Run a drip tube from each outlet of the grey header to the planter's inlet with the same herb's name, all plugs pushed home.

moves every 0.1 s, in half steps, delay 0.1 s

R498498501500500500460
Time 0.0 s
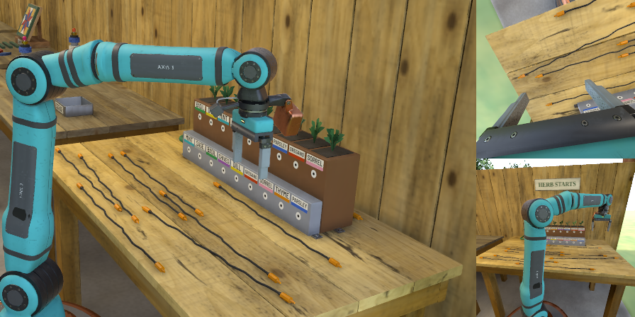C518 R508611580500600500453500588110

R506494500501498497460
R520488496502496495460
R543480489504492490466
R567474484507488486500
R586466478510484483500
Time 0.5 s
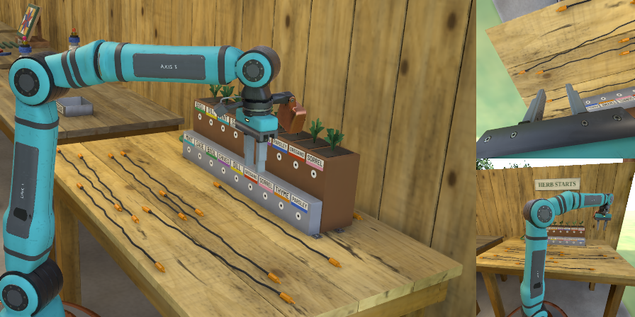C518 R513609579503600502451500587040

R601462476511480480500
R609458475513480479500
R611458474514480477500
R612458474517480478500
R612458474517478478500
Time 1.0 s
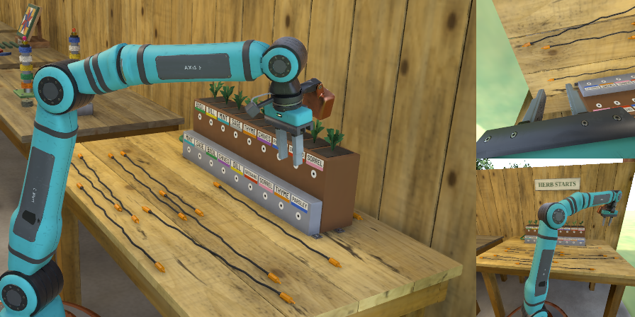C518 R534602575515598512440500580040

R614456473517478478500
R614458473517478478500
R612458474518480480500
R609460475518480482500
R601462478517482482500
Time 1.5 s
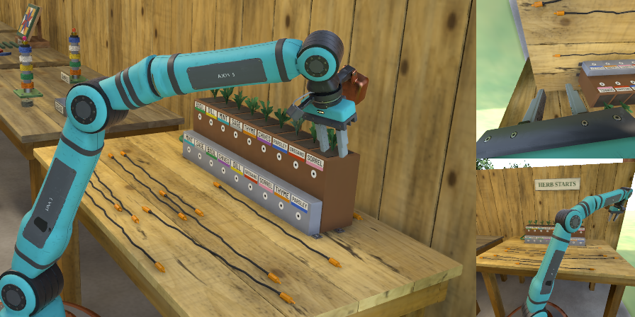C518 R557594569526593526429500570040

R593464479516482485500
R575470482514486486500
R557476486511488491500
R536484492
R516488498505496496500
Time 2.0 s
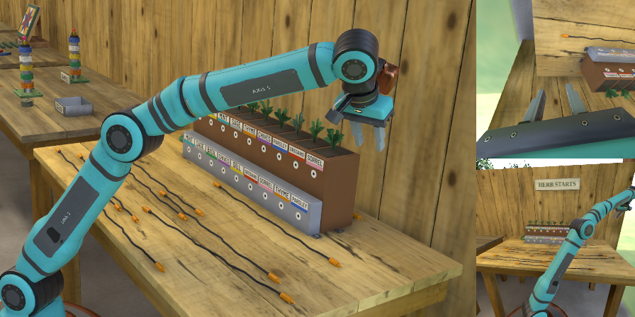C518 R574588565530587538422500562040

hold
hold
hold
hold
R498498501
hold
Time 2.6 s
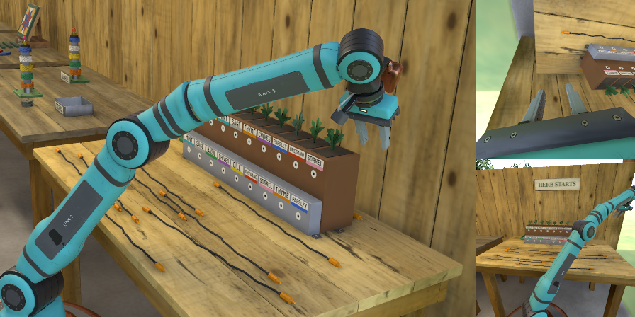C518 R575588565531586540421500561040

hold
hold
hold
R494494502
R494492502
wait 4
B499503500
B498508500
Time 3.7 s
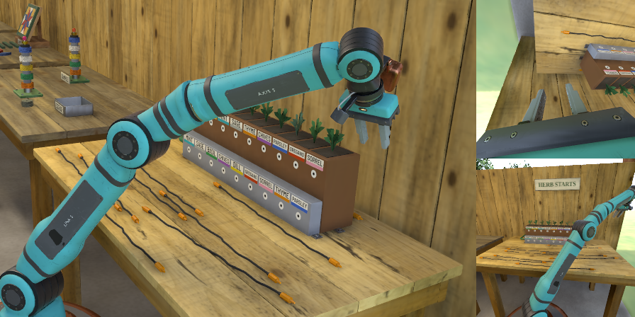C518 R575587565531586540421500561040

B497516500
B496523500
B494530500
B492535500
B491542500
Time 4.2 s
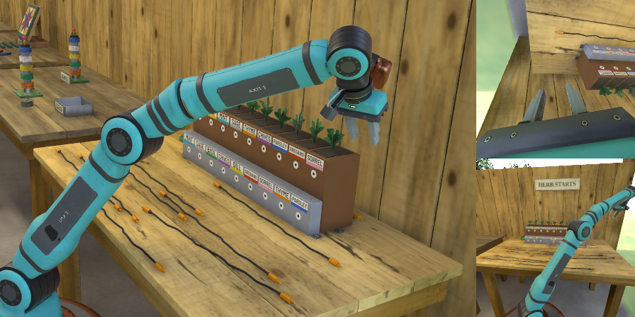C518 R570587572531586540421500561040

B490548500
B489553499
B488558500
B487562500
B486566500
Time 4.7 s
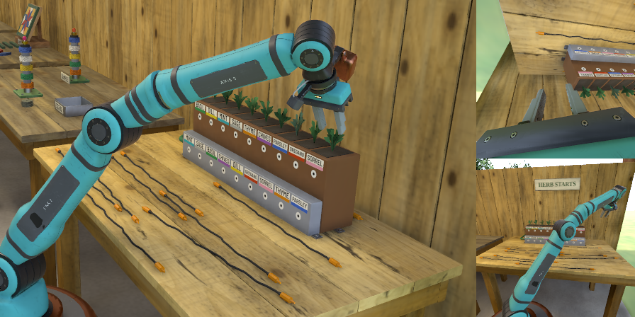C518 R553587591531586540421500561040

B485570499
B485573500
B484575500
B484576500
B484577499
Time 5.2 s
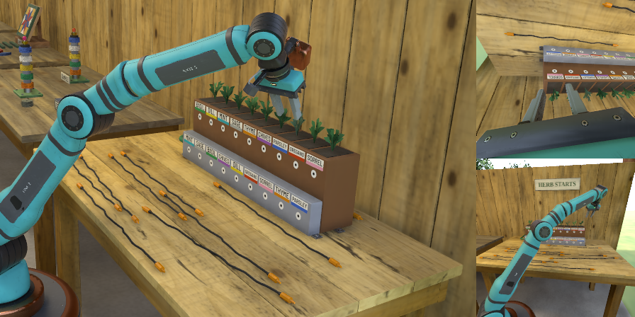C518 R530587619531586540421500561040

B484577500
B484577500
B484576500
B484574499
B484571500
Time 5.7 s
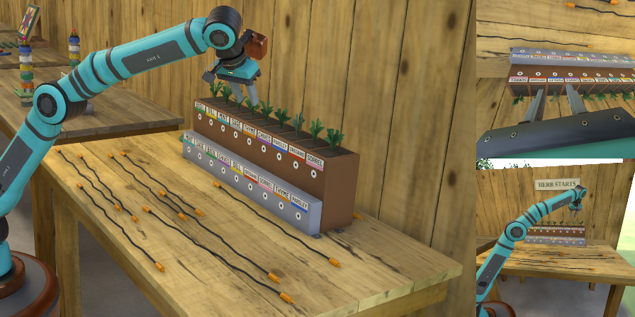C518 R505587649531586540421500561040

B485569500
B486565500
B488561500
B488556500
B489552500
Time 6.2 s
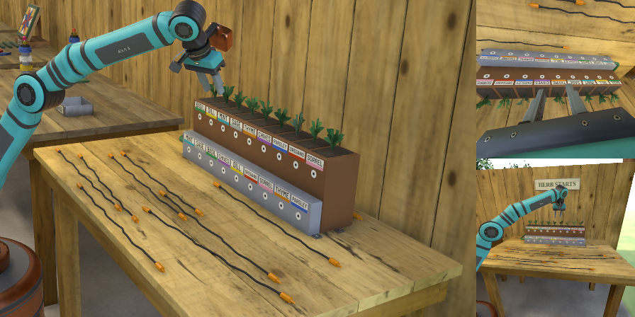C518 R483587675531586540421500562040

B490546500
B492540500
B493534500
B495527500
B496520500
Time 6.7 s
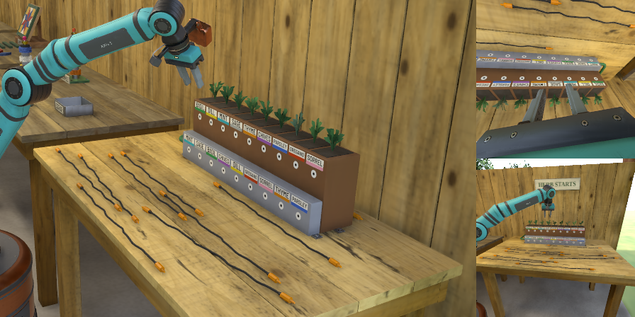C518 R468587693531586540421500562040

B497513499
B498507499
B500500500
B501494500
B501489500
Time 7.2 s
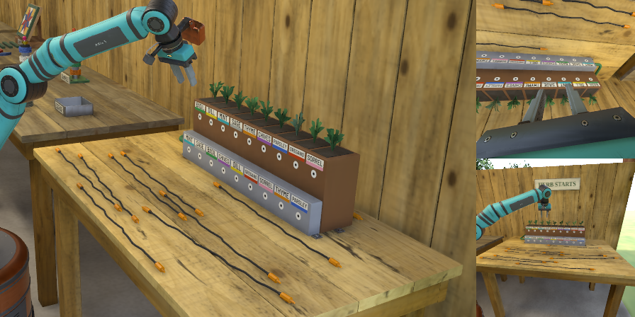C518 R464587697531586540421500562040

B501485500
B501480500
B502476500
B502471499
B503466499
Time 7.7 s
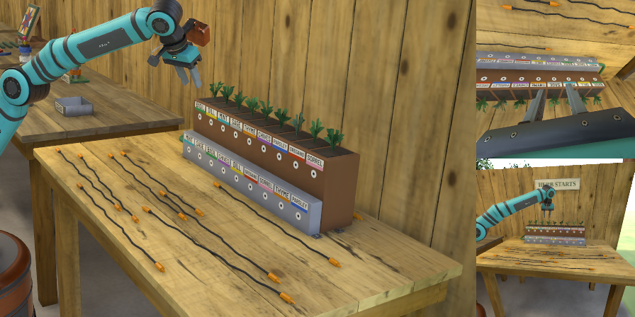C518 R468587691531586540421500562040

B503461499
B503458500
B503454500
B504450499
B504445499
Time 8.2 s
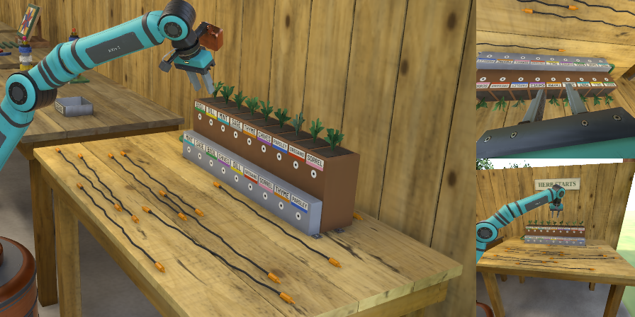C518 R479587674531586540421500562040

B504442499
B504439499
B505436499
B505433499
B505430499
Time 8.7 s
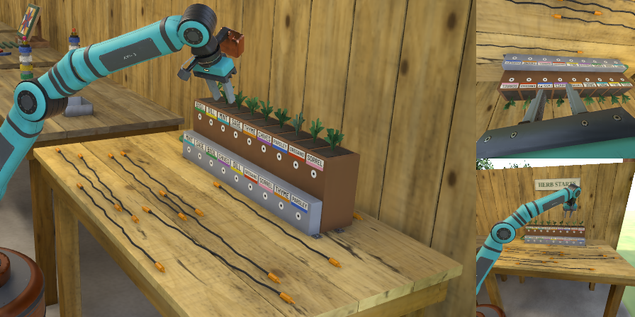C518 R494587648531586539422500562040

B506428499
B506426499
B506424499
B505422499
B506421499
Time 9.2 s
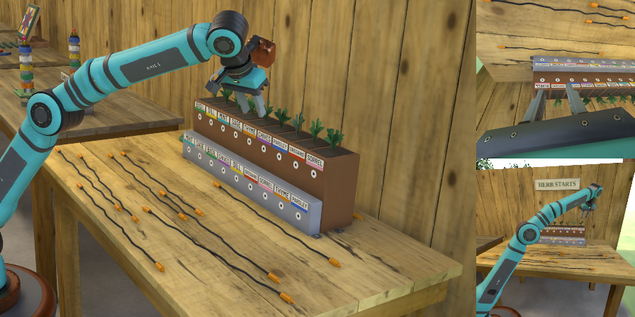C518 R513587616531586539422500562040

B506420499
B506419499
B506418499
B506418499
B506419498
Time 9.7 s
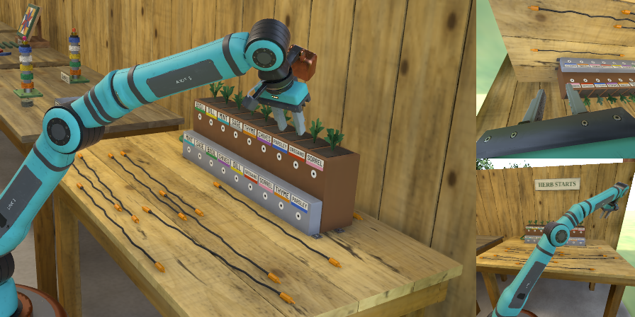C518 R534587580532586539422500563040

B506419499
B506420499
B506421499
B506422498
B506424499
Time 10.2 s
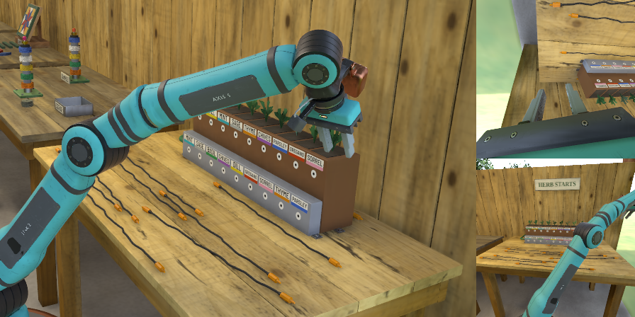C518 R555587544532586539422500563040

B505425499
B505428499
B505430499
B505433499
B505435499
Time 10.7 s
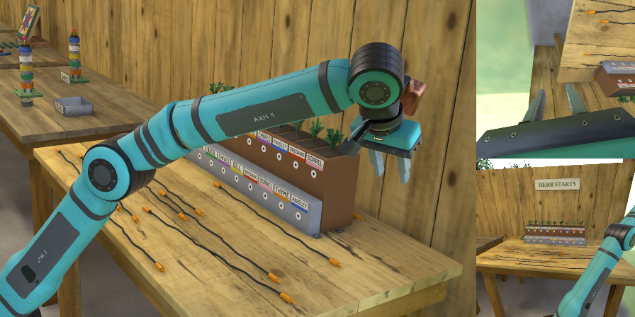C518 R574587511532586539423500563040

B504438499
B504442499
B504446499
B504450499
B504453500
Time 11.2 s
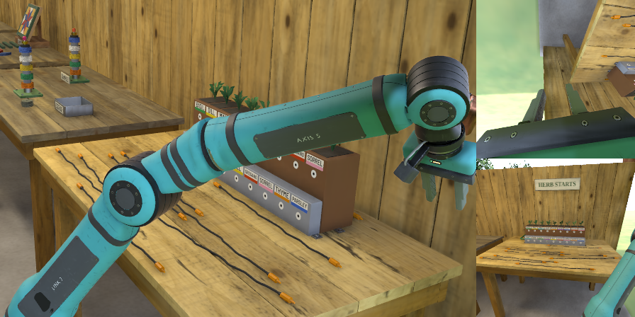C518 R589587484532586539423500564040

B503457500
B503461500
B502466499
B502471499
B502475499
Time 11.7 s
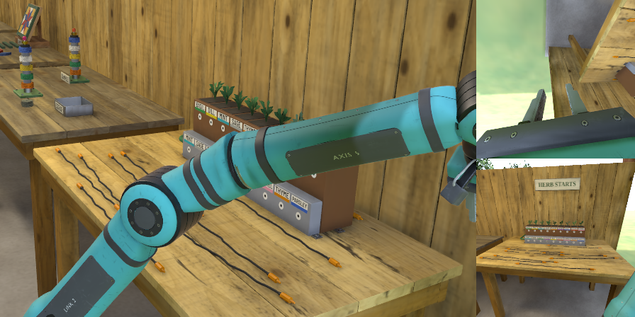C518 R600587466532586539423500564040

B502480500
B501484500
B501489500
hold
hold
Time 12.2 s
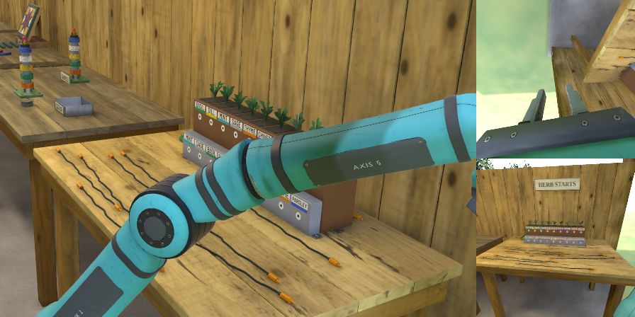C518 R605587457532586539423500564040

hold
hold
hold
R498504516500498500500
R498510538502496499500
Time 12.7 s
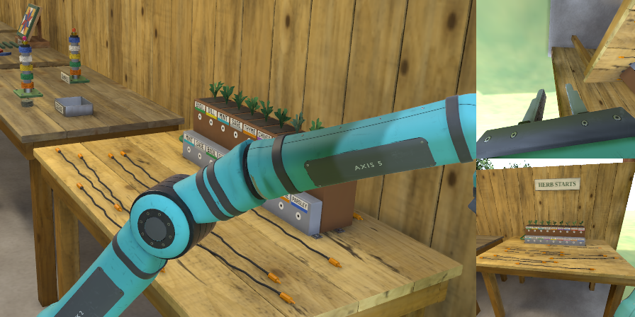C518 R605587457532586539423500564040

R499520565501492497500
R500526584503488497500
R501532597503486497500
R502536605505484496500
R502538607505484496500
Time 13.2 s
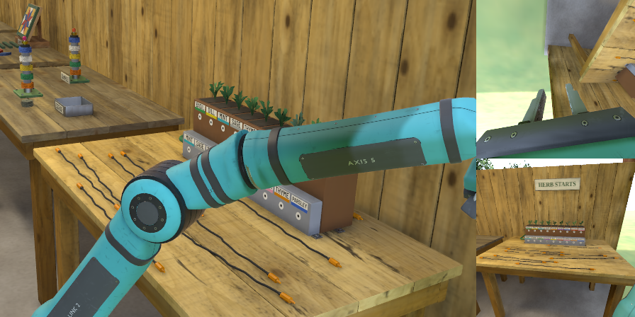C518 R605591469531585542419500559040

R501536610505484496500
R501536608504486498500
R503536609504486498500
R502536607506486498500
R502538607506484498500
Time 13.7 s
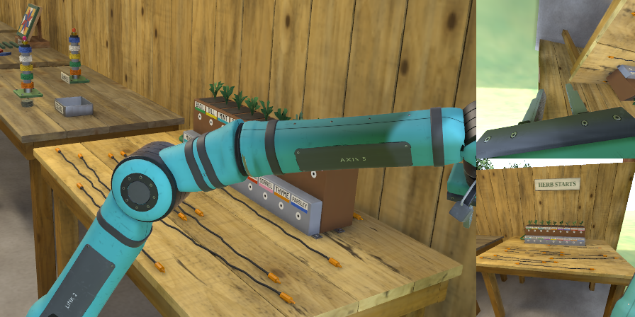C518 R606600490528584547414500550040

R501538608506484498500
R501536608505484496500
R501536610506484498500
R502536607506484498500
R503538609506484498500
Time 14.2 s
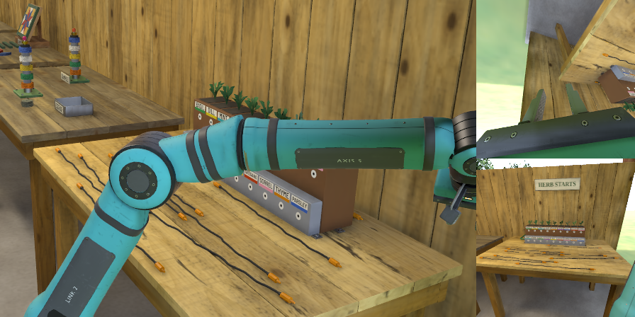C518 R607608512524582553409500541040

R502538607506486498500
R503538609506486498500
R502536607506486498500
R502536607506484498500
R502538607506484498500
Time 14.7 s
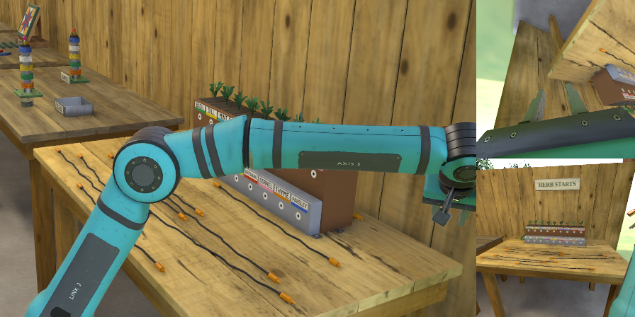C518 R608616533519579558405500531040

R502536607506484498500
R503538609506484498500
R503538609504484498500
R502538607504486500500
R501536610504486500500
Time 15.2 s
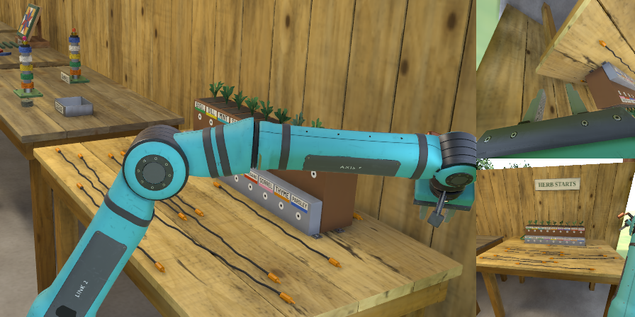C518 R609624555513577562402500521040

R501536608506486500500
R501536610506484498500
R502538607506484498500
R504538606506484500500
R502538607506484500500
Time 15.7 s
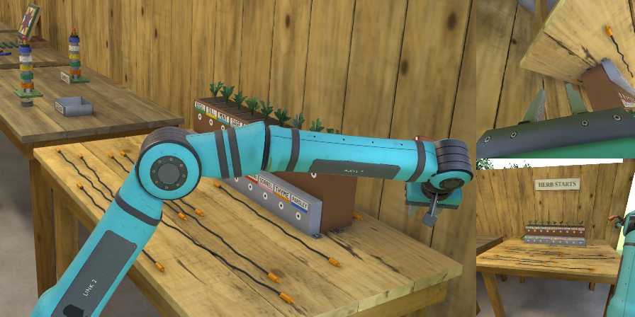C518 R610632576507575566401500510040

R502536607506484500500
R503538609506484500500
R503536609506486500500
R503538609506486500500
R502538607504486500500
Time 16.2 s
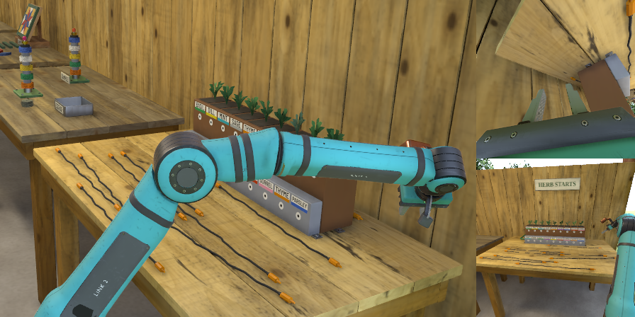C518 R611640598499572569400500499040

R502538607504484500500
R502538607504484500500
R503536609506484500500
R502538607506484500500
R502536607506486500500
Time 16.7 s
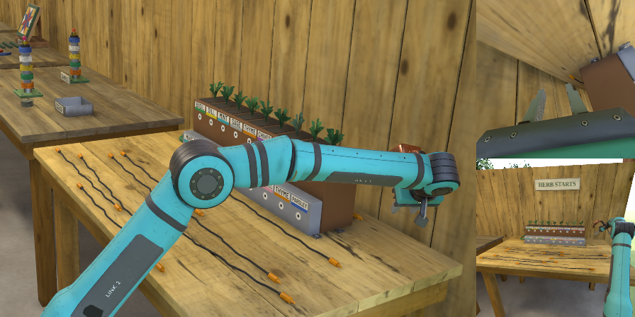C518 R611649619492570571401500489040

R502536605506486500500
R501532599504488500500
R501526582504488500500
R501520560
R499510535503494501500
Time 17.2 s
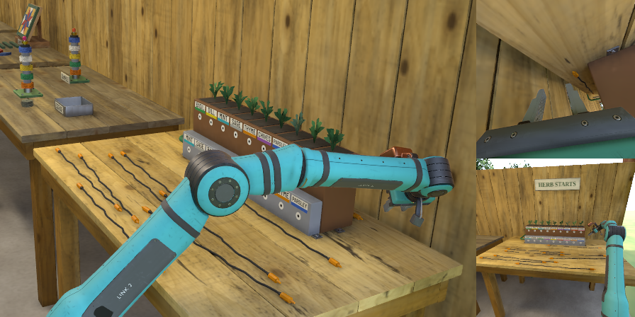C518 R612656639485568572402500479040

hold
hold
hold
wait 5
R499498498
hold
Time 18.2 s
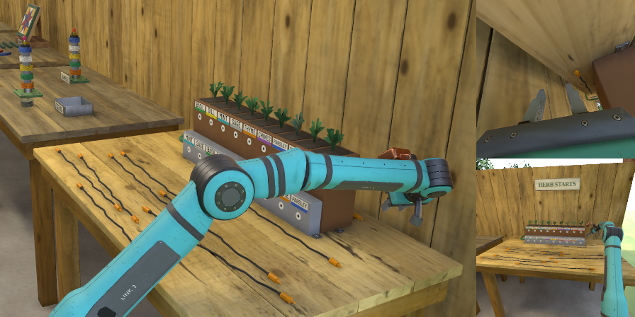C518 R612658644483567572403500477040

hold
R487504510500498500525
R475510523501494502500
R461518537502492504500
R453524545502490506500
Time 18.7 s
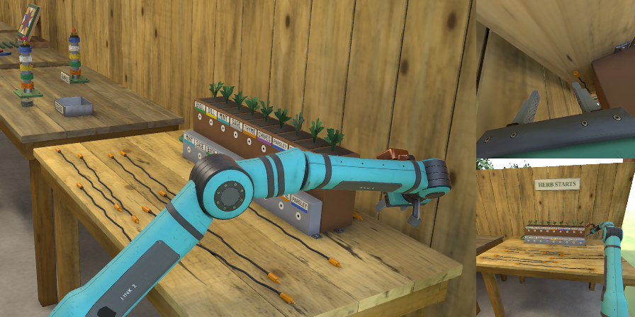C518 R610659645481567572403499475065

R450526546500488506500
R448526547500488506500
R450526546500488506500
R453526545500490506500
R461526537502492504500
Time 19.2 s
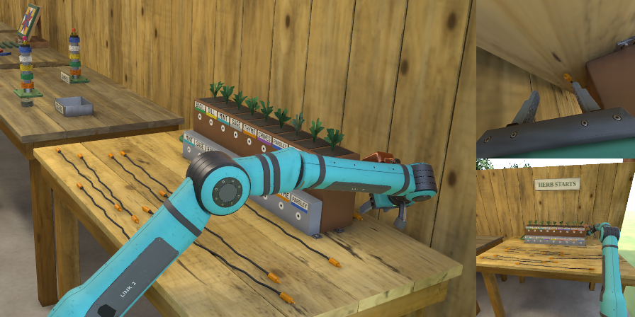C518 R601665654473565571405496468065

R470526527502494504500
R483524516501496502500
R491522510
R496516506
hold
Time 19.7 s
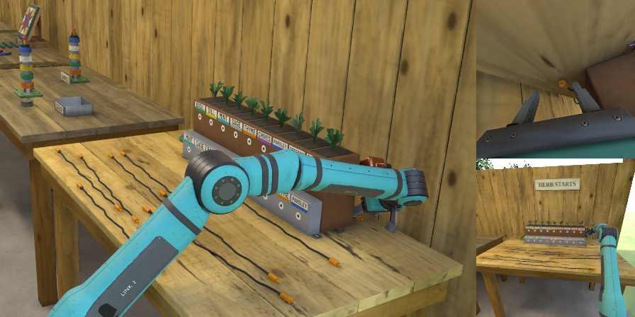C518 R596670659469564570407494465065

hold
hold
R497496499500500500460
R497496499500500500460
R497496499500500500460
R497498499500500500461
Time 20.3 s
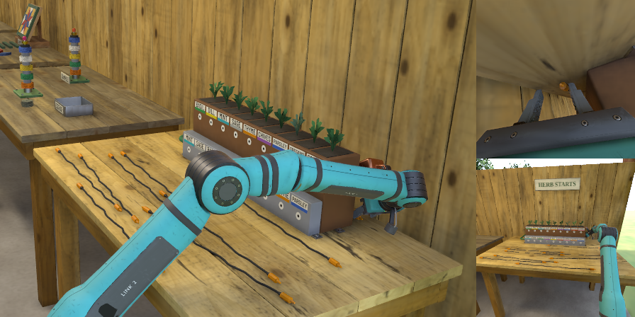C518 R596671659469564570407494464039

hold
R498504501
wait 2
R500500500
R502488495
R507474484
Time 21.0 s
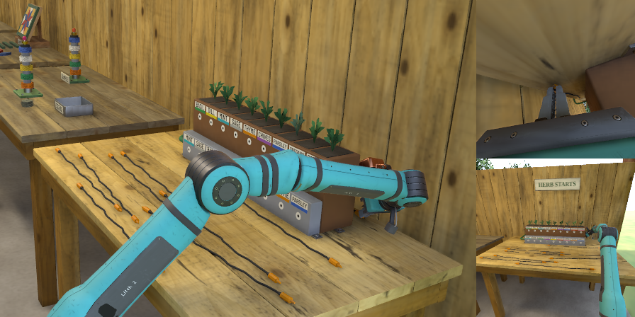C518 R596670659469564570407493464004

R516462461
R526458437
R535464417
R536466408500502500500
R521458403500506500500
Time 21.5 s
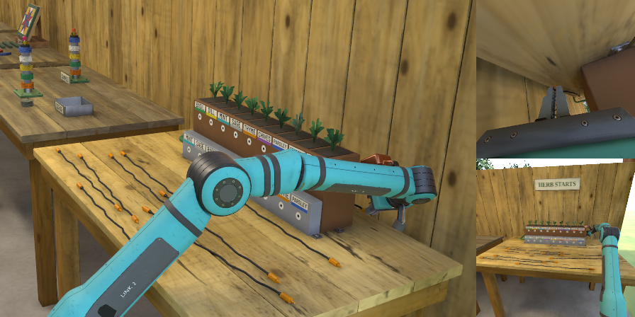C518 R600665651469564570407494465004

R501442402499512498500
R471422408499518498500
R454416419499522498500
R458432444
R473462470500510500500
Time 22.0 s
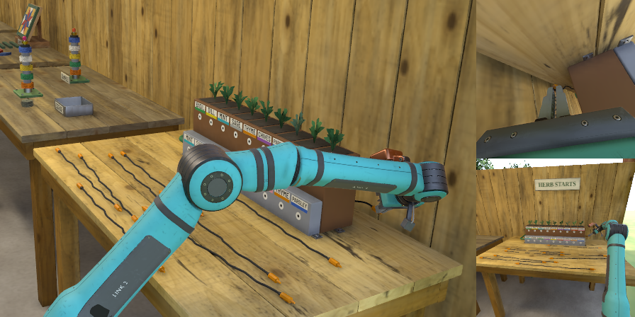C518 R601656634474564572405494471004

R490488491
hold
hold
hold
hold
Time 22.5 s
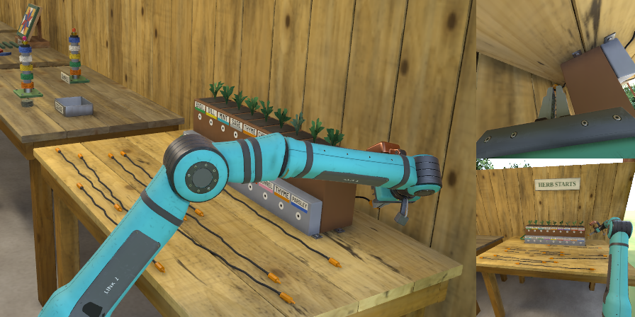C518 R597649629478564573403494477004

R491486493500504500500
R482474483500506500500
R469454472499512498500
R457440459499514498500
R446422446499520498500
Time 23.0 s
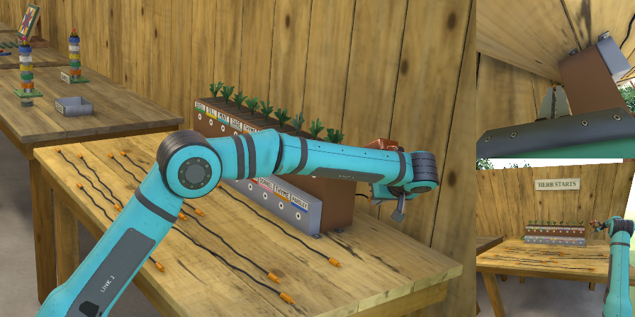C518 R595645626481564574402494480004

R437410435499524498500
R430400429500526500500
R425396427500526500500
R425396427498526501500
R427398426497528499500
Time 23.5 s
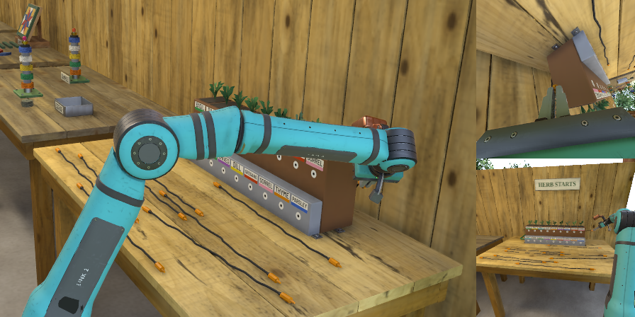C518 R582627613494564576400494497004

R427396426497528499500
R425396427499528498500
R427396426499528498500
R427396426500528500500
R425396427500528500500
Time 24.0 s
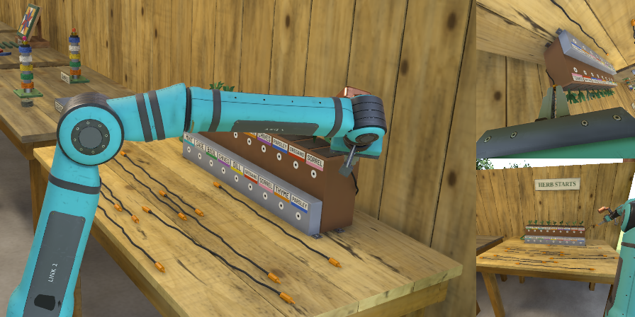C518 R568607598509565575401495516004

R427396426500526500500
R424396425499526498500
R425396427499526498500
R424396425499528498500
R425396427497528499500
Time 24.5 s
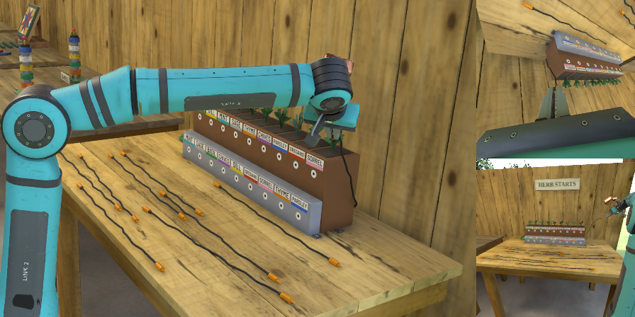C518 R556589584522565573406495532004

R427396426498528501500
R427396426498528501500
R426396424500528500500
R424396425499528498500
R424394425499528498500
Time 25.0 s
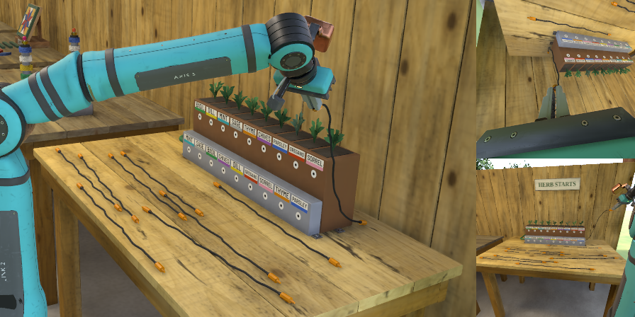C518 R540567568537566566415495552004

R424394425499528498500
R427396426499528498500
R424396425497528499500
R423396428498530501500
R418400430498534501500
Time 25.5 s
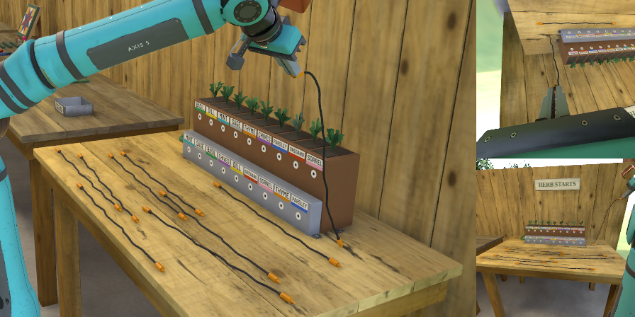C518 R525546552549566557426497567004

R414414442500540500500
R409434462499544498500
R418474495497546499500
R428510525497546499500
R448546552497542499500
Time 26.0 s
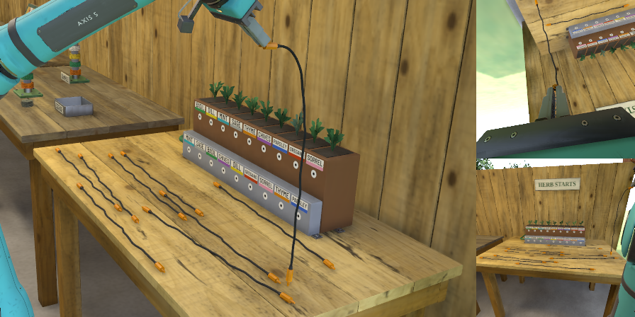C518 R509533544563566541448497585004

R462564565499536498500
R474578573499532498500
R480586579500528500500
R485592584500526500500
R486596588500524500500
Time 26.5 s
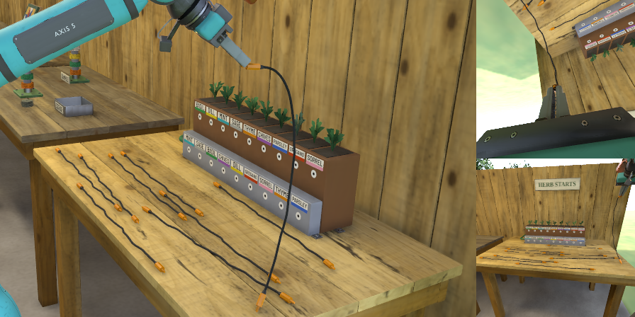C518 R503547558571566523471498596004

R487598590500524500500
R488600591500526500500
R488604593500526500500
R489606595500526500500
R487606596500526500500
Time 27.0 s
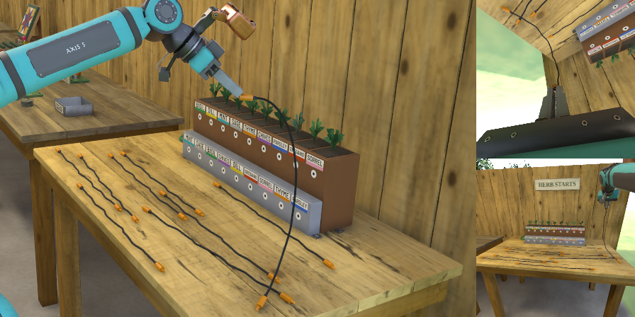C518 R500567576574566510488499599004

R486604594500526500500
R487604596501528502500
R487604596501528502500
R487604596501528502500
R486606594500526500500
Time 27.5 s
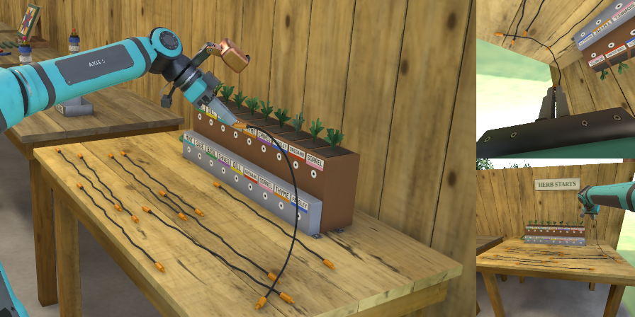C518 R498589595574567495507499600004

R486606594500526500500
R486606594500526500500
R486606594499528503500
R486604594499528503500
R486604594498528501500
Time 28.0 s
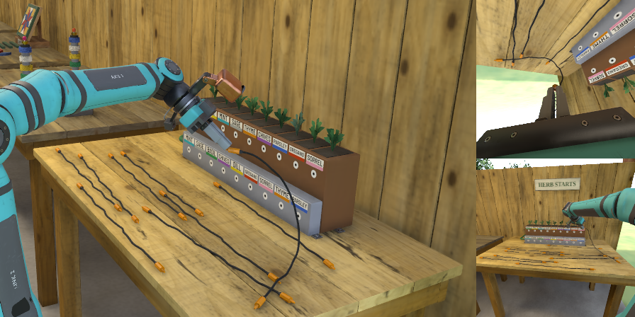C518 R496610614572567482526499597004

R488604593500526500500
R488606593500526500500
R488606593501528502500
R486604594501528502500
R483602596501528502500
